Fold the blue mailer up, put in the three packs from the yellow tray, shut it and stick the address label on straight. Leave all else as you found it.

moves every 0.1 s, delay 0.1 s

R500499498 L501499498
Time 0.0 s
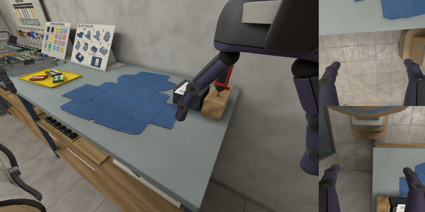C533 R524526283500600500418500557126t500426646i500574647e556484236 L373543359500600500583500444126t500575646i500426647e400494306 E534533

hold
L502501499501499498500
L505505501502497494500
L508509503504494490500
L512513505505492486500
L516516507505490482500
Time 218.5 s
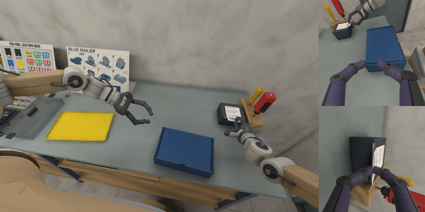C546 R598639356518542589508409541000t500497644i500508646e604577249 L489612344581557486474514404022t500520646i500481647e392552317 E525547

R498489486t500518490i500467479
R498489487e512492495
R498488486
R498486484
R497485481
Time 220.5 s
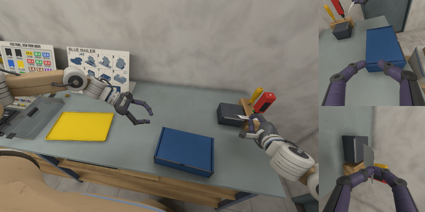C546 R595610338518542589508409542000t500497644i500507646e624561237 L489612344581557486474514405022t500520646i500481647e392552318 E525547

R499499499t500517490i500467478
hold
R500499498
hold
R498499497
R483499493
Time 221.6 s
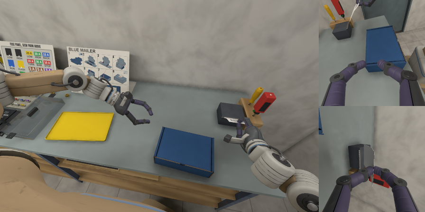C546 R579610333519543588509410542000t500497644i500507646e618564245 L489612344581557486474514405022t500520646i500481647e392552318 E525547

R455500484500502500500e451477553
R456499484500502500500
R456498484500503500500
R456498483e454490523
R458499483500503500500e466502512
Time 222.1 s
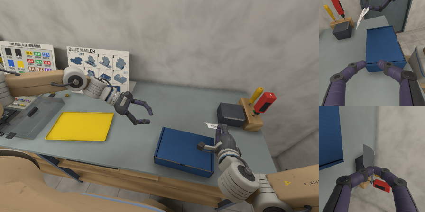C546 R554611326522542588511409541000t500497644i500507646e589551271 L489612344581557486474514404022t500520646i500481647e392552318 E525547

R461499484e472510505
R466501486e479515501
R470501488e481515499
R475502490e485515498
R478501491i500466477e488513498
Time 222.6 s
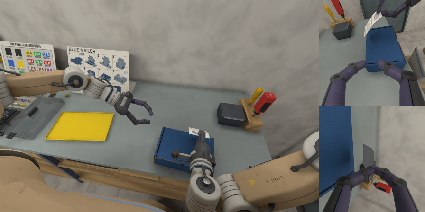C546 R538611320524542587511409541000t500497644i500507646e578555273 L490612344581557486474514405022t500520646i500481647e392552318 E525547

R486501494e493511497
hold
R500499498500500500500
hold
hold
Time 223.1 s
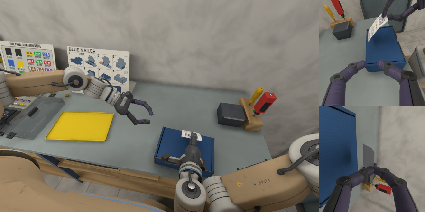C546 R531612318524542587511409541000t500497644i500507646e575558272 L490612344581557486474514405022t500520646i500481647e393552318 E525547

R501511501 L516508493499500501500
R501523502e503519492 L532517488497500501500
R502526500e504521491 L540521485496500501500
R501520497498500501500e504517492 L537519486497500501500
R499516493496500501500e505516492 L533517487498500501500
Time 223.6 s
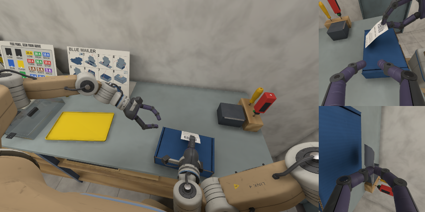C546 R532621319525542587511409541000t500497644i500507646e575565270 L502619340580557483473509404022t500520646i500481647e402559323 E525547

R498514491495500502500 L530514489498500501500
R498513490493500502500 L528513490
R499512491491499502500 L528512491499499500500
R499512493488499503500 L528512490499499500500
R499512496486500504500 L527513490499500501500
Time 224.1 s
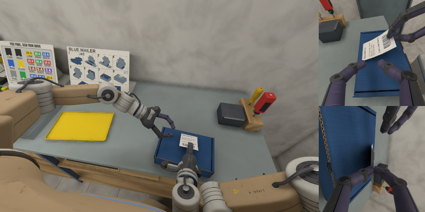C546 R530628315523554581514416552000t500497644i500507646e579574264 L517627335580557481473506404022t500520646i500481647e415567325 E525547

R500511497485500505500 L527513491499500501500e527509504
R501510497487500504500t500516491i500466476 L526512491
R501507497492500502500 L522512492499499500500
R500502498497500501500 L516513493
L510511496
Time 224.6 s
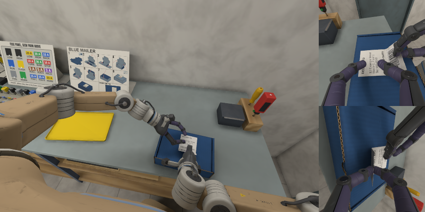C546 R530634314520571568519430568000t500497644i500507646e581586253 L529634331580557480473503404022t500520646i500481647e426572326 E525547

L506510496
L503508497
L501507498
hold
Lt500500501
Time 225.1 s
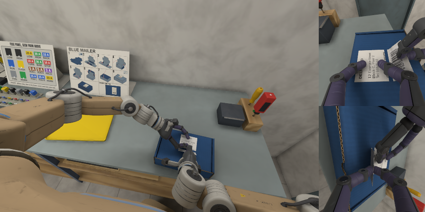C546 R530634314519571568519430568000t500496645i500507646e582586253 L531638331580556480473503404022t500520645i500481647e428574325 E525547

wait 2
Rt500509496i500481490 L500503499501500501500
R501497499t500501500i500499500
R501496499t500498500i500502500
R501496500t500496500i500504500
Rt500491499i500508499
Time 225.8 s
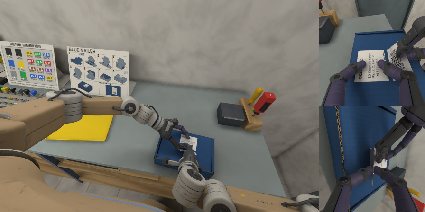C546 R530634314519571568519430568000t500495645i500508647e582586253 L531638331580556479473503404022t500519646i500481647e429574325 E525547

R500497498499500500500t500490500i500507500
R500497497496500501500t500490500
R500498496494500502500t500493500
R499498494493500502500t500497500
R499498493493500502500
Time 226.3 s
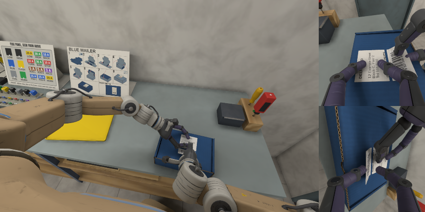C546 R530634314518574564520433572018t500480646i500515646e581589251 L531638331580556479473503404022t500519646i500481647e429574325 E525547

R498497491t500501500 Lt500500501
R498497490t500502500
R497496489t500503499
R497497488t500503499 Lt500498500
R496496487t500503499
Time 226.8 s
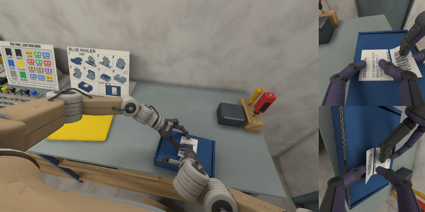C546 R529633311517578560521438575018t500481646i500516646e580591248 L532638330580556479473503404025t500522647i500481647e428574325 E525547

R496495486t500503499 Lt500496499
R497495489t500503499
Lt500494499
R500498498499500500500t500501500 Lt500494498
Rt500499500 Lt500494498
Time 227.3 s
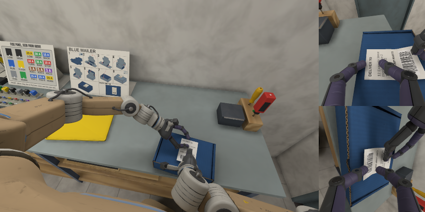C546 R528632307517578560521438575014t500485646i500516646e581590249 L532638331580556479473503404024t500522647i500481647e429574325 E525547

hold
hold
Lt500494498
R504496497
R510491493 Lt500493498
R519486489501499500500 L500499501t500494499
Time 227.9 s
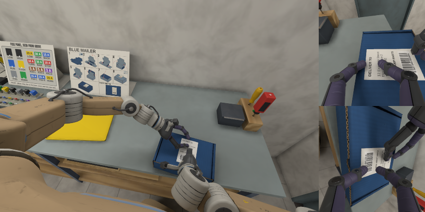C546 R528632307517579559521439576015t500484646i500516646e581591249 L532638331580556479473503404022t500520646i500481647e429574325 E525547

R528483488502497500500 L502492500502501501500
R534481488504495499500 L503486495501502501500
R538480488505495499500 L502485488501502500500t500502501
R539482489505495499500 L498490481t500504501
R541484491505496499500 L494494476500501500500t500505501
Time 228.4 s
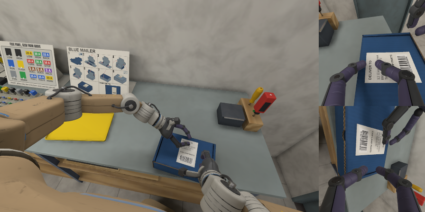C546 R542624301513576564516435574015t500484646i500516646e598586244 L532635329579557478471503404017t500515645i500481647e428573325 E525547

R542486493506496498500 L492496474
R543488495507497498500 L493498474e489502496
R539490496507497499500 L494500479e492502497
R532492497506498499500 L496503486e496502497
R525494497505498499500e525460496 L497504491
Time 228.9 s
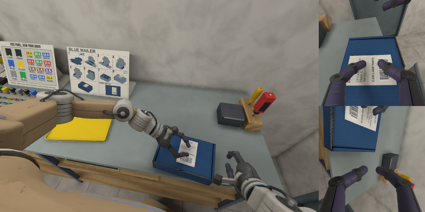C546 R563617299510568572510427568015t500484646i500516646e619574232 L529633317579557478471504404022t500520646i500481647e422574324 E525547

R521495497504498500500e519449510 L498505494
R514499496502499500500e510463511 L498508497
Re503484505 L499509499
R501504495 L499508499
R500502496499501500500 L499506498
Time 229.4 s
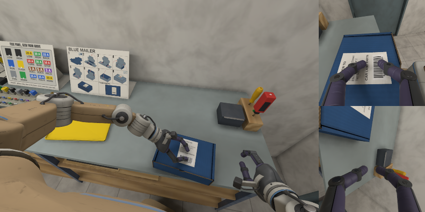C546 R572614298509564576508423563016t500484646i500516646e628555234 L528637315579557478470503405022t500520646i500481647e421576322 E525547

Re500501498 L500504498
hold
R500499500
hold
hold
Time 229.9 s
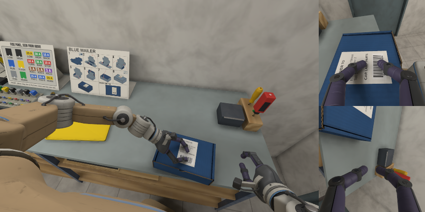C546 R572615298510564576508424564016t500484646i500516646e628556234 L528639315579557477470503405021t500519646i500481647e422577322 E525547

Rt500498500i500502500 L499500499t500503501i500499500
Rt500486500i500514500 L499492499t500516501i500485500
Rt500483500i500517500 L498483499t500519500i500482500
L491476499502500500500t500513500i500488500
Rt500494500 L481476501503500499500t500503500i500496500
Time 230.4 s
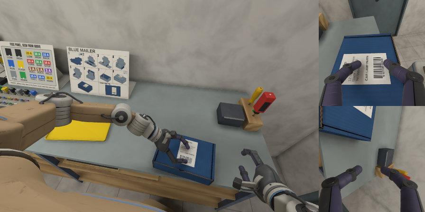C546 R572615298510565576508424564046t500468646i500530647e627556234 L527633315579558478471504405053t500536646i500466647e419574323 E525547

L467476502503500499500t500498500
L457476503504500498500i500501500
L452477503505500498500
L451477503505501498500t500499500
L451477504505501498500
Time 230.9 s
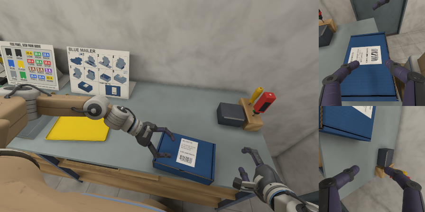C546 R572615298510564576508424564050t500466646i500533647e628556234 L506622317580557483471512405051t500534646i500467647e398563318 E525547

L452477504505501498500
L452477503505500498500
L455479503505500498500
L471486502
L488494500
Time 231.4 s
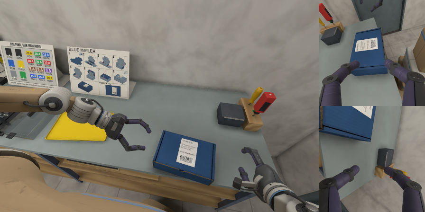C546 R572615298510564576508424564050t500466646i500533647e628556234 L485612319582556488472521406050t500534646i500467647e382549309 E525547

hold
L501499499
hold
hold
hold
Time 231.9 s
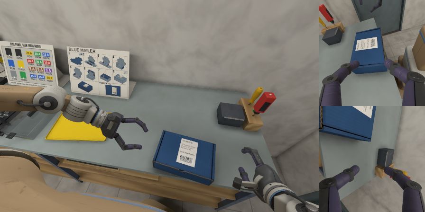C546 R572615298510565576508424564050t500466646i500533647e628556234 L484612320582556487472521406050t500534646i500467647e380547307 E525547

hold
hold
hold
hold
hold
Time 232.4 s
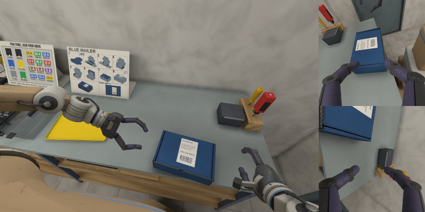C546 R572615298510564576508424564050t500466646i500533647e628556234 L484612320582556487472521406050t500534646i500467647e380547307 E525547

done
